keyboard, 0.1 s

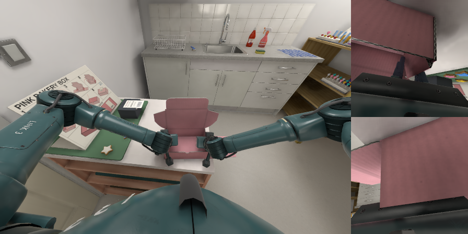R 154 509 368, 4 72 69, -100 1 6, 2. L -46 492 358, 0 78 63, -100 3 -4, 25. Base. Head 6 43. Camera 534, 0 69 73, 100 0 0

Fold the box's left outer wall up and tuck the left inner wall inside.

R> x1 L> a2 f1 x7
